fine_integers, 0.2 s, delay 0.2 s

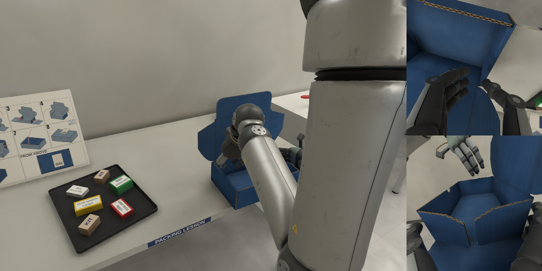R 424 -103 37, -2 99 -10, 100 1 -7, 126, tips 0 -99 127, 23 100 130, 0 99 131, -23 99 131. L 442 109 117, 46 -15 -88, -4 98 -19, 23, tips 0 23 145, 23 -17 146, 0 -17 146, -23 -17 146. Base. Camera -91 509 577, 76 -43 -48, -48 -88 2
42366,-10319,3743,-13090,-12366,-10937,12610,0,-9948,12732,2303,9960,13049,0,9862,13100,-2303,9890,13083,44212,10871,11724,-1136,26609,-2357,2294,0,2335,14481,2303,-1719,14582,0,-1729,14623,-2303,-1737,14608,0,0,0

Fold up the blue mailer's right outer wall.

42410,-10385,3872,-13106,-12261,-10857,12610,0,-10017,12686,2303,10016,13004,0,9927,13001,-2303,10008,13043,44248,10259,11641,-1955,26882,-2949,1970,0,1985,14480,2303,-1793,14601,0,-1686,14602,-2303,-1781,14589,-13,-3,-1
